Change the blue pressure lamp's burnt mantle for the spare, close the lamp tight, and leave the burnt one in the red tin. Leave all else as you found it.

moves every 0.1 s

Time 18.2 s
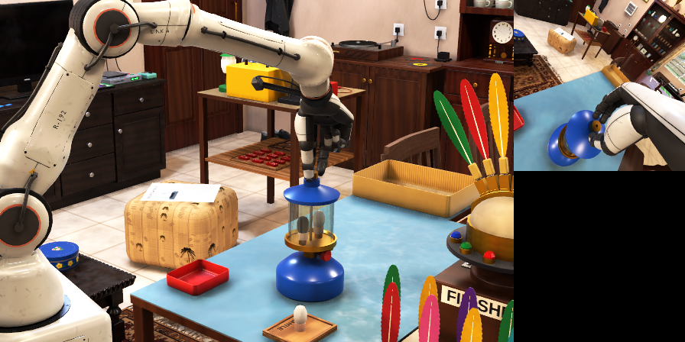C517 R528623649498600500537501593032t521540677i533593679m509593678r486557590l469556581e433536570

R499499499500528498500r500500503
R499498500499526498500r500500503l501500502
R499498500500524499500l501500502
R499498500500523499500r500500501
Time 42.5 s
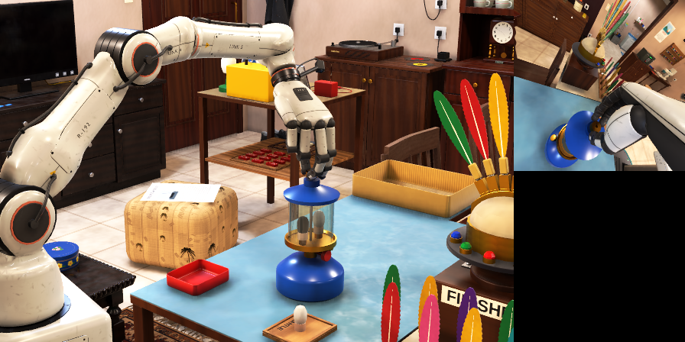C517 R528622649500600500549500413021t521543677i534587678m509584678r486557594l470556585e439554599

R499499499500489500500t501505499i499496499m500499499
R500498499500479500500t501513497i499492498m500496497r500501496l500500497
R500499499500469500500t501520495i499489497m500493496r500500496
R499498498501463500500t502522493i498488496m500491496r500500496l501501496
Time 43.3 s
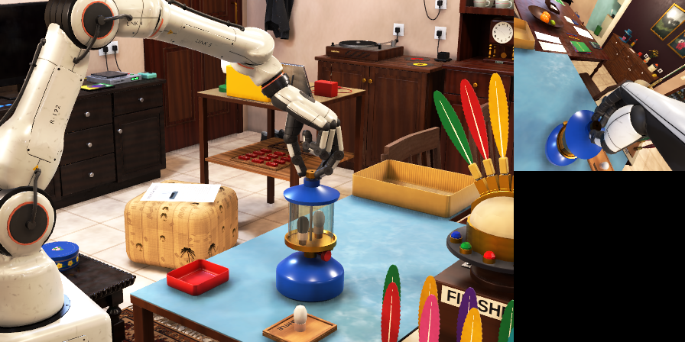C517 R528623649499600499600501496016t523546676i534585678m508582677r486558585l470558577e424535578

R500498498501463499500
R500498498502469499500t500521494r499501496l500501497
R500498498502473500500
R500498498502475500500m500492497r499501497l500501497
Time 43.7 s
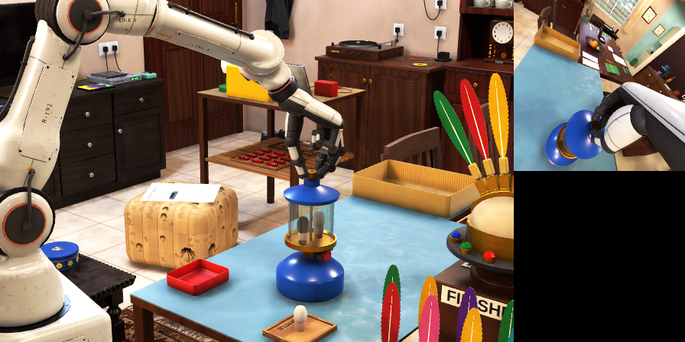C517 R528623649500600499591501542016t522546676i534585678m508582677r486559581l469559574e421532571

R500498499501477500500
R500498499501478500500i498488496r500502499
R500498499501477500500
R501498499501477501500
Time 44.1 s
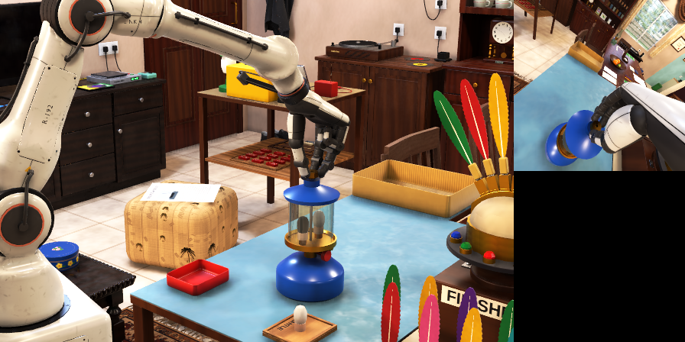C517 R528623649500600499571501570016t522546676i534585678m508583677r486560580l469559572e424532569

R501498499501476501500
R500498499502474501500
R500498499502472501500
R500498499501469501500
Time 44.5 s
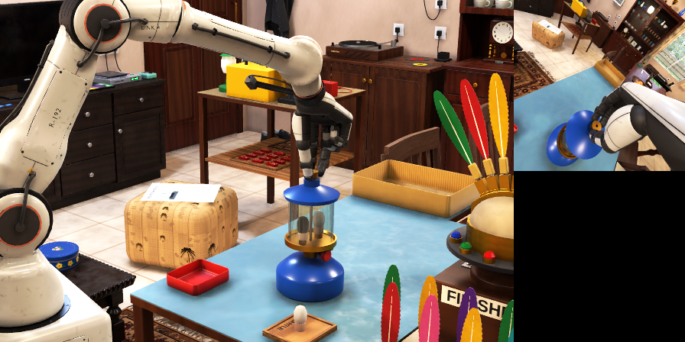C517 R528622649500600499537501593016t522546676i534585678m508583677r486560580l469559572e431535569

R500499499501465501500
R500499499501463501500
R500499499501463501500
R500499499500465501500
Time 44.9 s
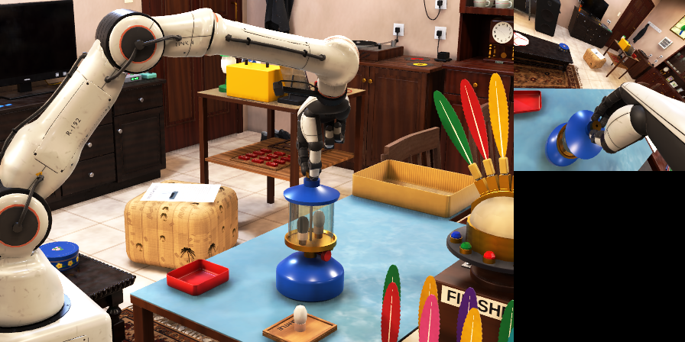C517 R528622649501600500483500598016t522547676i534585678m508583677r486560580l469559572e444544573

R500499499500474502500
R500499499500485502500
R499499499500493501500t499521493
hold
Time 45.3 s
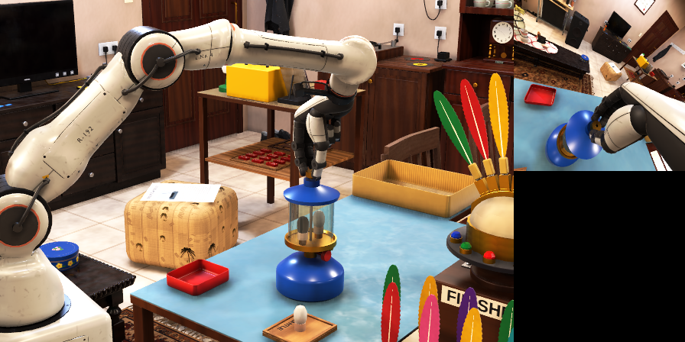C517 R528622649501600500463500593016t522547676i534585678m508583677r486560580l469559572e452551577

hold
R500499500500501501500t500514496i498491498m500494498
R500499500500502501500t500504499i500497499m500498499
R499499500500506500500t500499500i500501500m500501500
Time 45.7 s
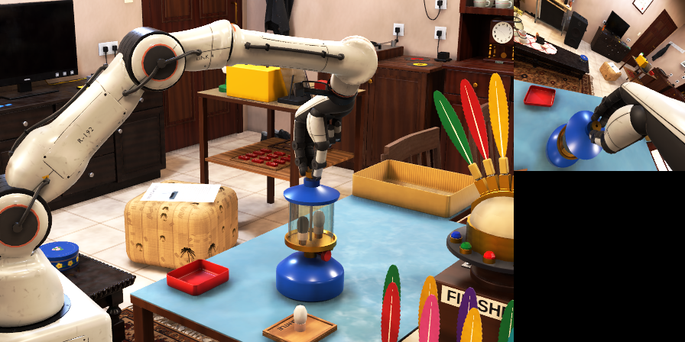C517 R529622649500600500465500594018t522545677i534585678m508583677r486560580l469559572e452552577

R499499499500511500500t500499500m500501500
R499499499500522500500t500499500i499502500m500502500
R500499499500533500500t500499500i500502500m500502500
R499498499500537499500t500495500i500506500m500507500r500499502l500499502
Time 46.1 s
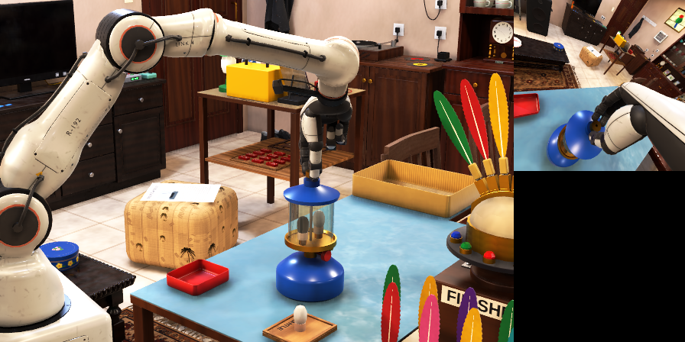C517 R529623649498600499503501600023t521543677i534588678m508586678r486560580l469559572e444544573

R498498499500537498500t500495500r500499505l501498505
R498498499500535498500t500497500i500503500m500505500r500499505l502496506
R499498499500531498500t500501500r500498509l501498507
R499498499500527498500
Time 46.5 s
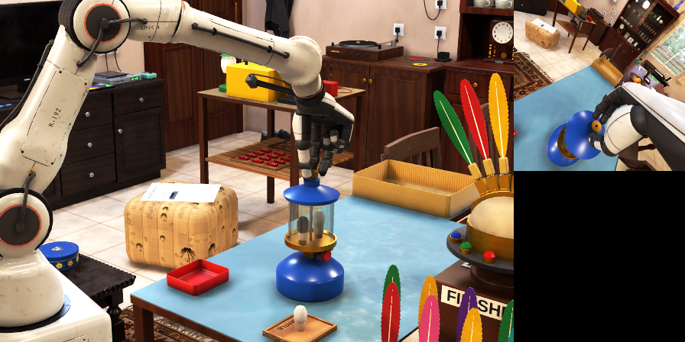C517 R529623649498600500552501586031t521540677i534593678m508592678r486558589l470556580e430535569

R499498499500525498500t500501500r500499506l500501504
R499498499500524499500l500500503
R498499500499523499500r500500502
R498499500499522499500m501500500l501499501
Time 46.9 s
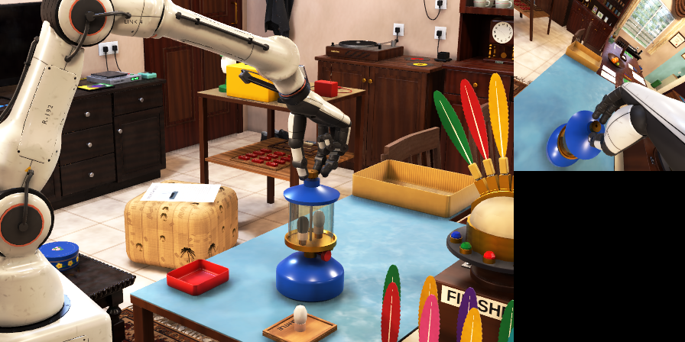C517 R528622649499600501579501561031t521540677i534593678m508592678r486557593l469556584e424532569

R498499500499522499500
R499499499499523499500
R499498499499524499500
R499498499499526499500
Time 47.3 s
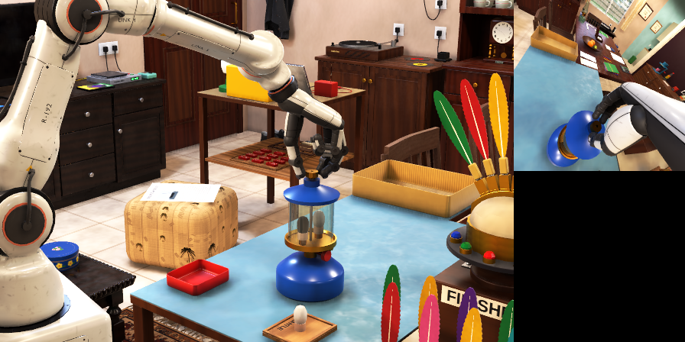C517 R528622649499600501596501529031t521540677i534593678m509592678r486557594l470555584e421531571

R500498499499528499500
R500499499498533499500
R499499499498540500500
R499499500499544500500
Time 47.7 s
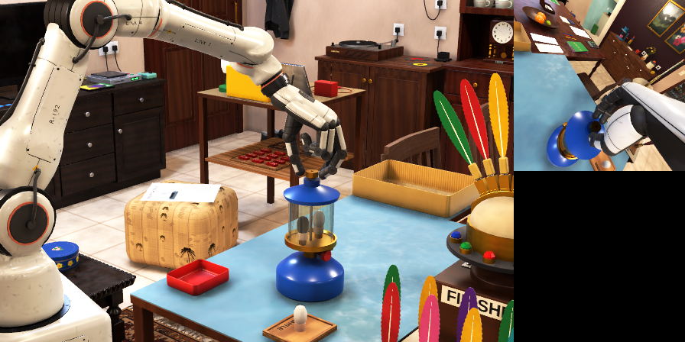C517 R528622649500600502597501475031t521540677i534593678m509592678r486557594l470555584e423534578

R499499499498544500500
R499500499498542500500
R499500500498539500500
R499500499498536501500
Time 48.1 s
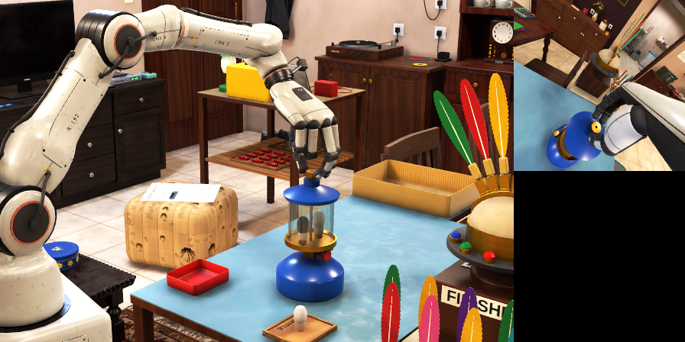C517 R528622649501600501564500423031t521540677i534593678m509592678r486557594l470555584e432545592

R499501499499527501500
R499501499499517501500
R498500499499508501500
hold
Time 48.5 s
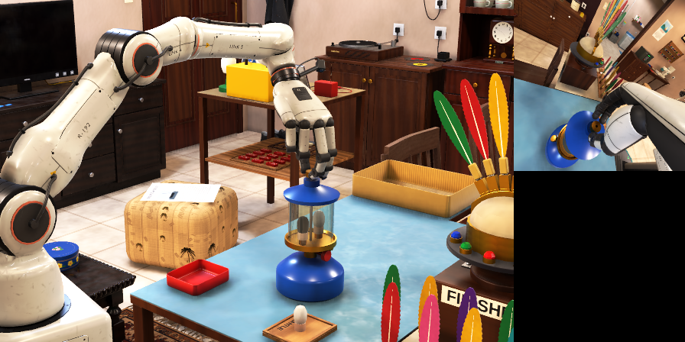C517 R528622649501600500545500411031t521540677i534593678m509592678r486557594l470555584e439555599

hold
hold
Rt500502500i500497500m500499500
R500499498t500506500i500494500m500496501
R500499498500499500500i500494500
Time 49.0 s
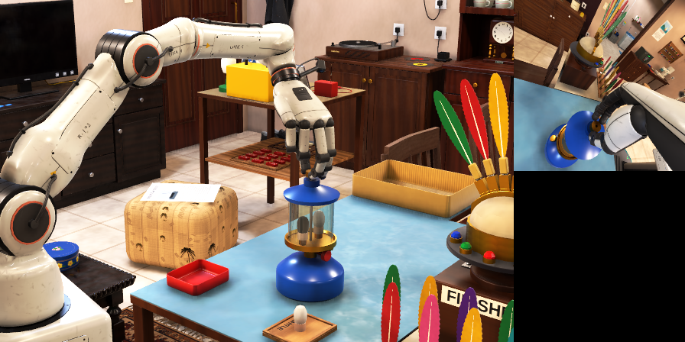C517 R528622649500600500545500411026t521543677i534590679m509591678r486557594l470555584e439555600

Rt500505500i500493500m500495500
R500499498501499500500t500500499i500493499m500494499
R500500498501498500500i499498499m500494499
R499499498500495500500t500506499i499496499m500499499
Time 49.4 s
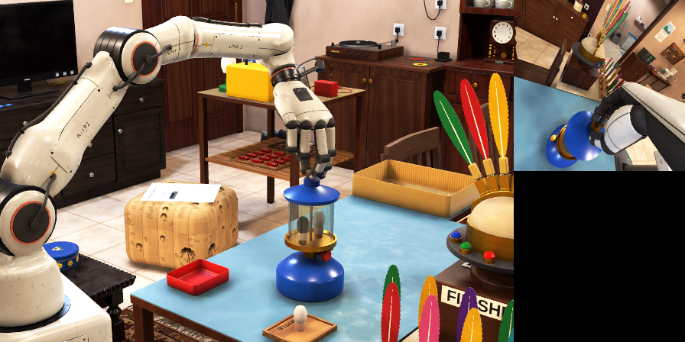C517 R528622649500600500548500412020t521543677i534584678m509584678r486557594l470555584e438554599

R499499499500489500500t501516496i499494498m499497498r500500497l500501498
R499499499500479500500t502523494i498490497m499494497r500500496l501500496
R500498498500470500500t502525492i498488496m499491496r500500496l501501496
R500498498501463500500r500500496l501501496
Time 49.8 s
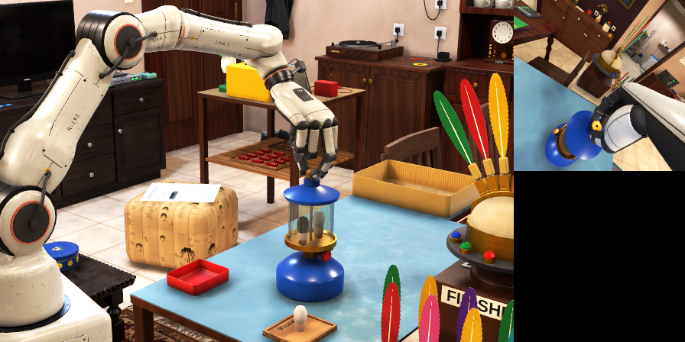C517 R528622649499600499576500435016t521546676i534584678m508584677r486557589l470556580e433546593

R500498498501459500500t502523493i497487496r500500496l501501496
R500498498501457499500r500501496l500501497
R500499498501456499500r499501496l500501497
R500499498502457500500
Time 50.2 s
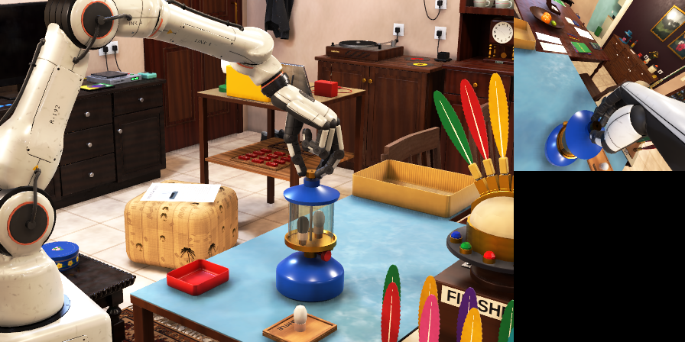C517 R528622649499600499600501496016t520547676i534584679m508584677r486558584l470558576e423535578

R501498498502464500500r500501496l500501497
R500499498502469500500
R500499498501472500500
R500499498501475500500r499502498l500501499
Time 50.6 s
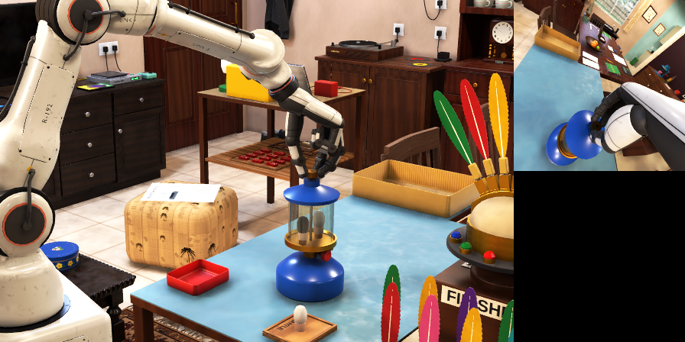C517 R528622649499600499593501537016t520546676i534584679m508584677r486558581l469559573e421532571

R500499498502477500500
R501499498502477500500
R501499498501477500500
R501499499501477500500
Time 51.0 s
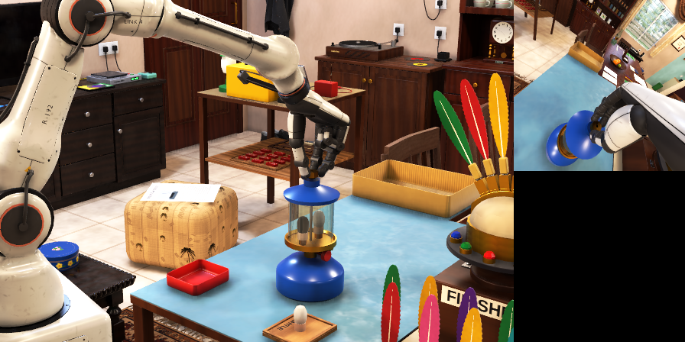C517 R528622649500600499571501570016t521546676i534584679m508584677r486560580l469560572e424532569

R501499499501476500500
R501499499501474500500
R501499499501472501500
R501499499501469501500
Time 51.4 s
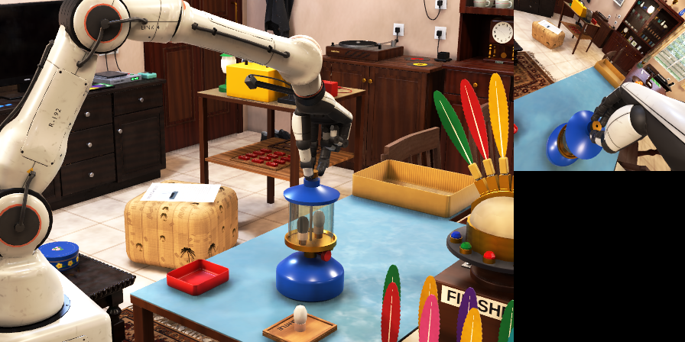C517 R528622649500600499537501593016t521546677i534584679m508584677r486560580l469560572e431535569

R501499499501465501500
R501499499501463501500
R500499499501463501500
R500499500500465501500m500493498r500502499
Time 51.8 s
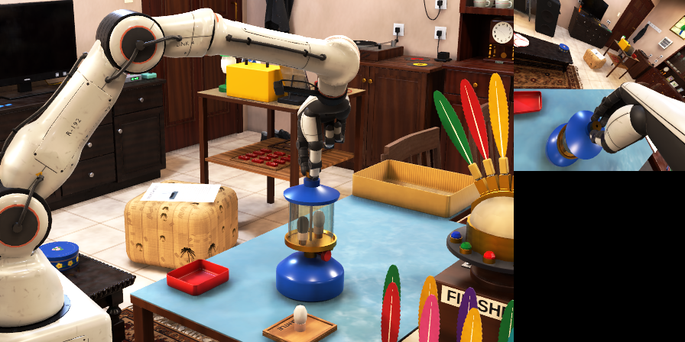C517 R528622649501600500489500599016t521546677i534584679m508584677r486560580l469560572e444544573

R500499500500474501500
R500499500500485501500
R500500499500493501500
hold
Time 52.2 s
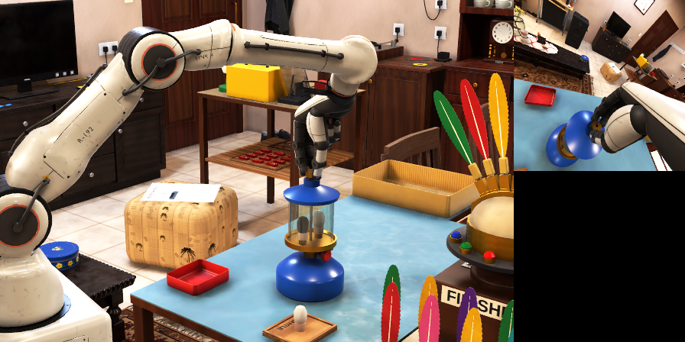C517 R528622649500600500463500593016t521547677i534584679m508584678r486561579l469560572e452552577

hold
Rt501516496i498490497m500495498
R500500500500501500500t500505499i499497499m500499499
Rt500499500i500501500m500501500
R499500499500502500500t500499500i500502500m500501500
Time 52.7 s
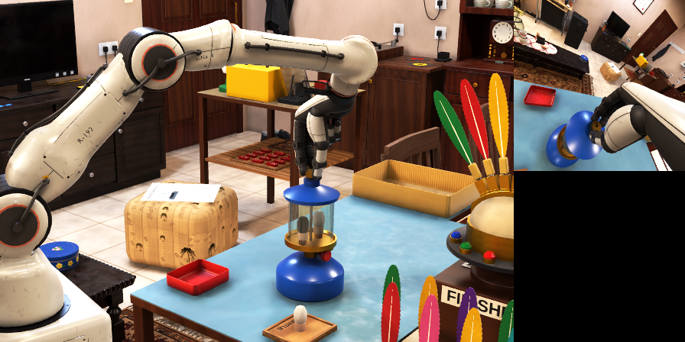C517 R528622649500600500464500593019t521545677i534585679m508585677r486561579l469560572e452552577

R499500499500506500500t500499500i500502500m500502500
R499499499500512500500t500498500i500502500m500503500
R499498499500523500500t500494499i499507499m500507500r500499502l500499502
R499498499500532499500i499508499r500498506l501497504
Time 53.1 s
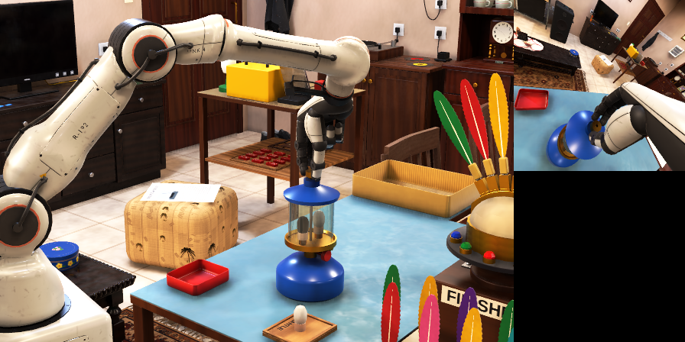C517 R529623649499600500483500599026t521542677i534589679m508589678r486561580l469559573e447546574

R499498499500536499500t500498500i500504500r500495507l501497508
R499498499500537499500r500498508l500499505
R499498499500534498500i500499500m501500500l500500503
R499498499500530498500r500501505l501500502
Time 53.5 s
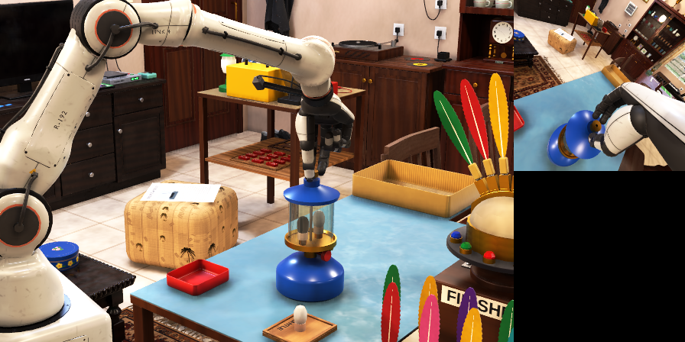C517 R529623649498600500537501593032t521539677i534593679m509592678r486558589l469557580e433536570

R498498500500528498500r500500503l501500502
R499498500500526498500r500500503l501500502
R499498500500524498500r500499502l500500502
R499499499499523499500
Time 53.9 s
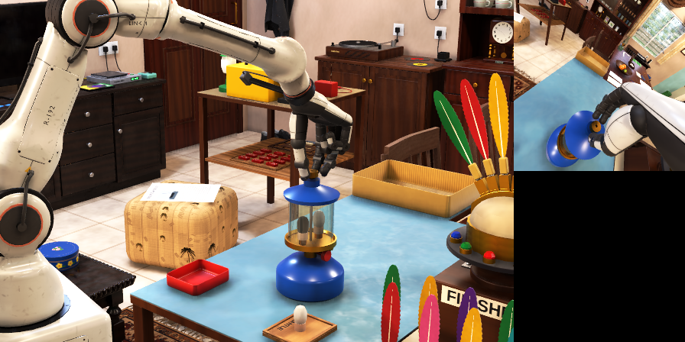C517 R529622649499600501570500571032t521540677i533593678m509592678r486557593l469556583e425532569

R498499499499523499500l500499502
R498498500499522499500l501499501
R499498500499523499500t500501500
R499498499499524499500
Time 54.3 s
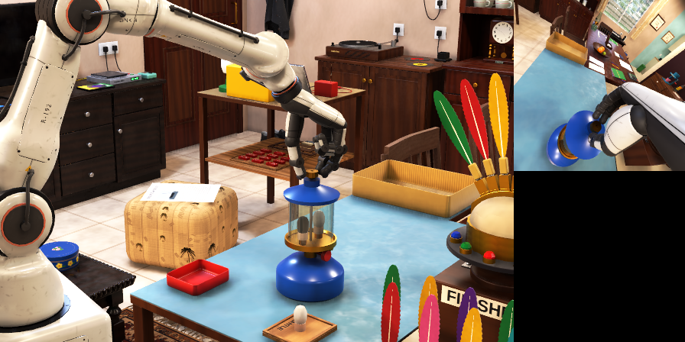C517 R528622649499600501589501546032t521540677i533593678m509592678r486557594l470555584e421531570

R499499499499526499500
R500498499499528499500
R500498499498533499500
R499499499498540500500
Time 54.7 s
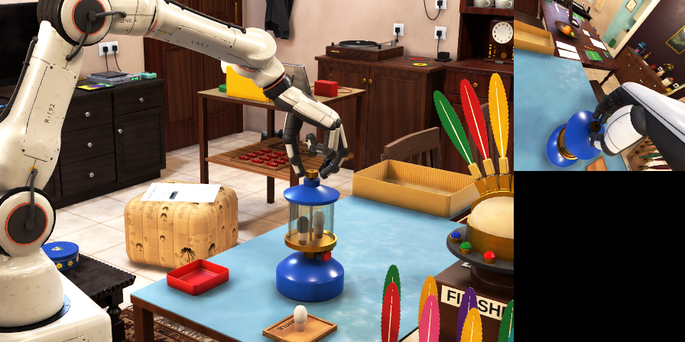C517 R528622649500600501600501499031t521541677i533593678m509592678r486557594l470555584e422533575

R499499500499544500500
R499499500499544500500
R499500500498541500500
R499500499498538500500
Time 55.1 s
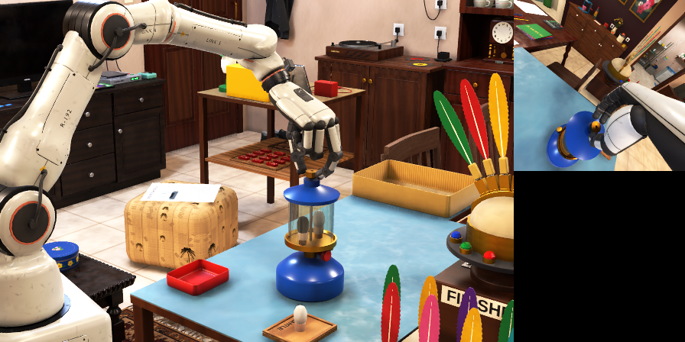C517 R528622649501600502578501438031t521541677i533593678m509592678r486557594l470555584e430542589

R499500499498535501500
R499500499499527501500
R499501500499517501500
R498500499499508501500
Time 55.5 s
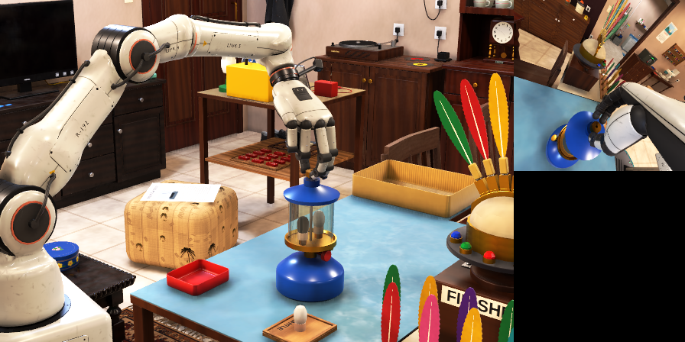C517 R528622649501600501547500412031t521541677i533593678m509592678r486557594l470555584e438554599

hold
hold
hold
Rt500502500i500498500m500499500
Rt500505500i500494500m500496500
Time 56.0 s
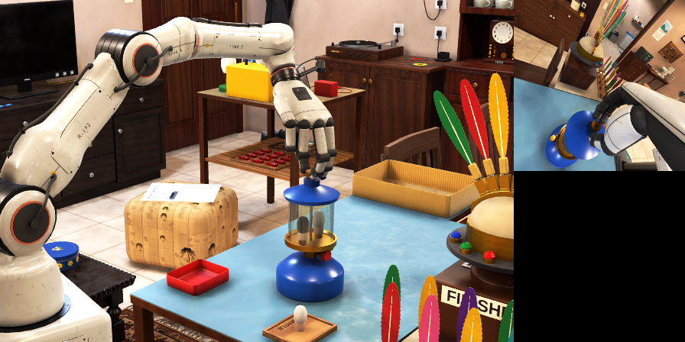C517 R528622649500600500545500411030t521541677i533593678m509592678r486557594l470555584e439555600

R500499498500499500500t500505500m500496500
Rt500505500i500494500m500495500
Rt500499500i500494500m500496501
R500500498501498500500i500497499m500495500
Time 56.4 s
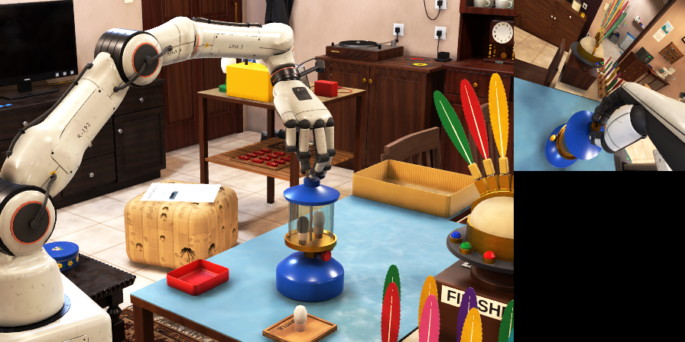C517 R528622649500600500546500411021t521543677i534586679m509586678r486557594l470555584e439555599

R500500499501494500500i500500499m500495500
R499499499500489500500t501508498i500496499m500498499
R499499499500479500500t501517496i499492499m499496498r500501497l500501497
R500499499500470500500t501521494i498490497m499494496r500500496l501501496
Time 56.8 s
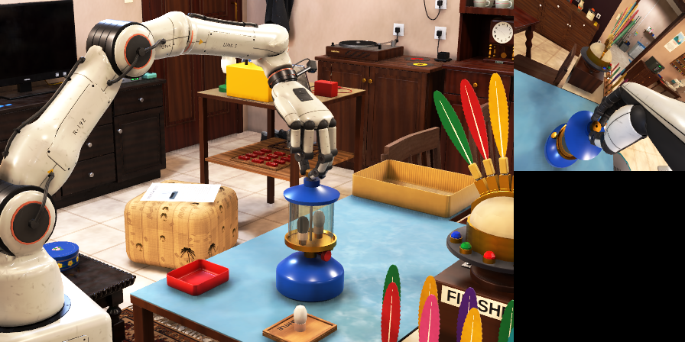C517 R528622649500600500562500422019t521544677i534584678m509584678r486557593l470556583e435549595

R500498498501464500500t501521494i498489496m499492496r500500496
R500498498501459500500t502523493i498488496m500491496r500500496l501501497
R500498498501458500500t503524493r500500496l501501497
R500498498501456499500r500500496l500501497
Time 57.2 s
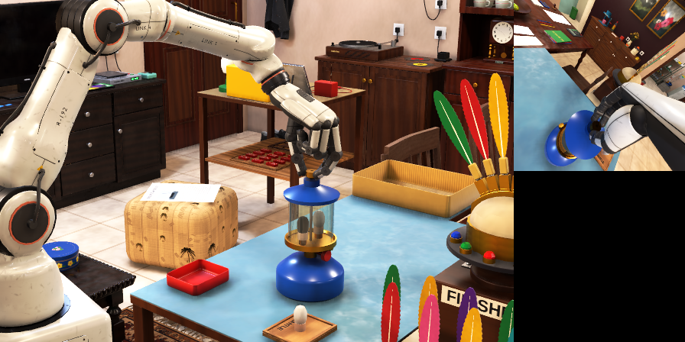C517 R528623649499600499595501470017t521545677i535583678m509584677r486557587l470557578e426537582

R500498498502457499500r500501496l500500497
R500498498502463500500r499501496l500501497
R500499499502469500500
R500499499502472500500i497488496r499501497l500501497
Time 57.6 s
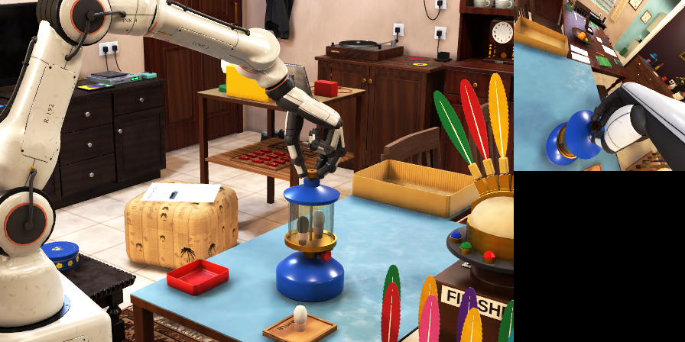C517 R528622649499600499596501527017t521545677i535583678m509584677r486558583l470558575e421532572

R500499498501475500500
R500499498501477500500r500502498l500501498
R500499498501477500500
R500499499501478500500
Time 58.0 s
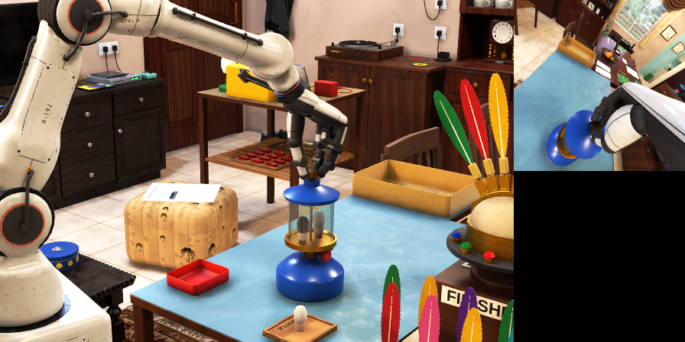C517 R528622649500600499580501560017t521545677i534583678m509584677r486559580l469560572e423532569

R500498499502477500500r499502499
R500499499501476501500
R500499499501474501500
R500499499501472501500
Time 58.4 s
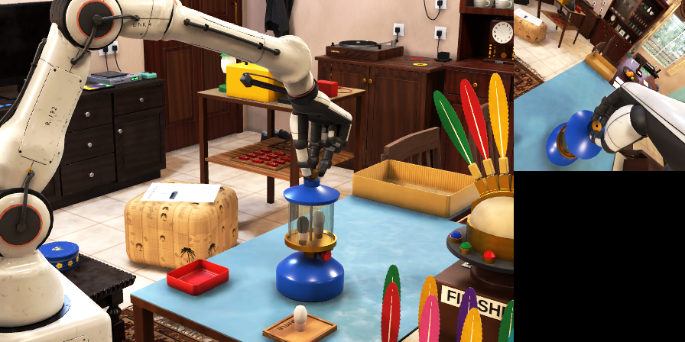C517 R528622649500600499552501585017t521545677i534583678m509584677r485561579l469560572e428534569

R500499499501469501500
R500499499501465501500
R500499499501464501500
R500499499500463501500
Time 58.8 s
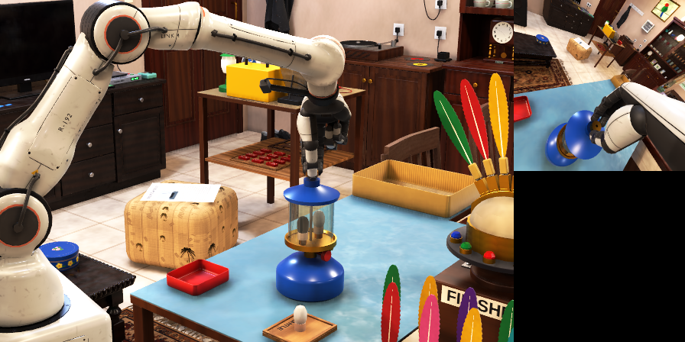C517 R528622649501600500504500600017t521545677i534583678m509584677r485561579l469560572e440541572

R500499499500465502500
R500499499500474502500
R499499499500484502500
R499499499500493501500
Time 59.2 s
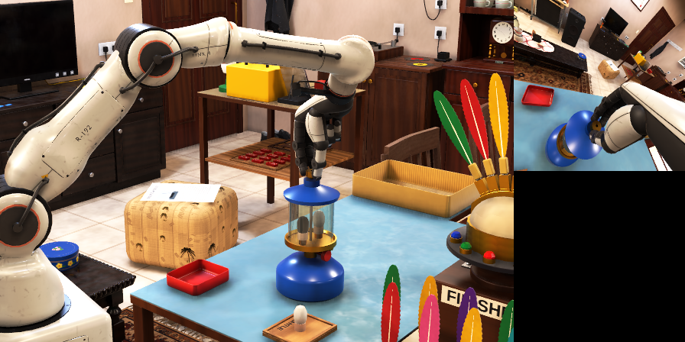C517 R528622649501600500465500594017t521546677i534584678m509584678r485561579l469560572e451551577

hold
hold
Rt502516495i498491497m500494497
Rt501505499i499497499m500498499
R499499499500501500500t500499500i500501500m500501500
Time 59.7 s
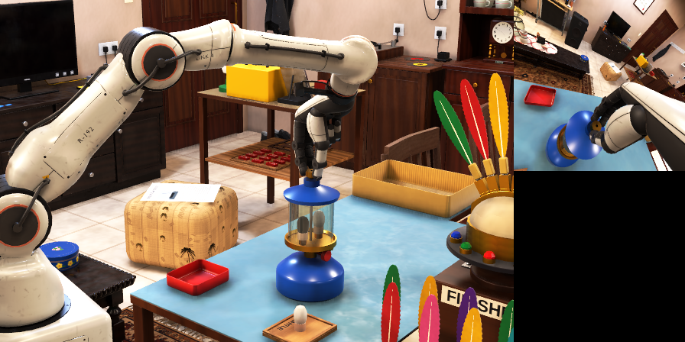C517 R528622649500600500463500593018t521545677i535584679m509585678r485561579l469560572e452552577

R499499499500502500500t500499500i500501500m500501500
R499499499500506500500t500499500i500502500m500501500
R499499499500512500500t500498500i500502500m500502500
R499499499500522500500t501494500i499508500m500506500r500499502l500499502
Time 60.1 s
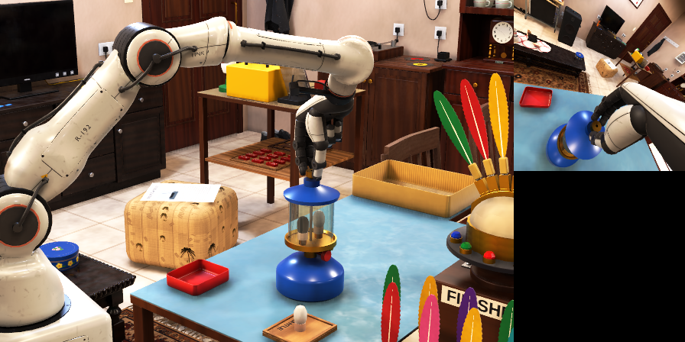C517 R528622649499600500473500596023t520543677i535587679m509587678r485561579l469560572e450549576

R499499499500532499500t501495500m500507500r500498506l501498505
R499498499500537499500t501499500i499504500m500504500r500499504l502496506
R499498499500537499500i500500499r500498508l501499505
R499498499500535498500r500498507l500500505
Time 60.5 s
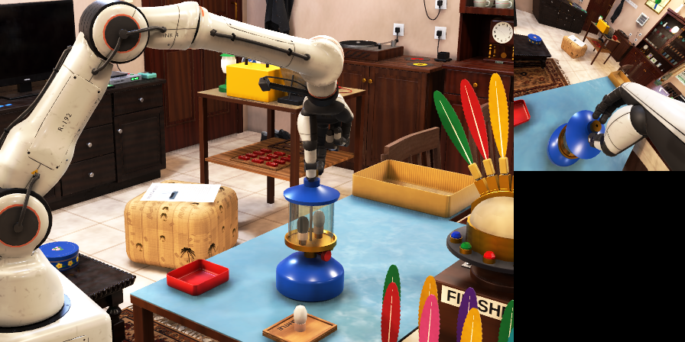C517 R529622649498600499525501597032t521539677i534593678m509593678r485559586l470556578e436538571

R499498499500530498500r500499507l500500504
R498498500500527498500r500500503
R499499500500525498500r500500502l501500502
R499498500500524499500l501500502
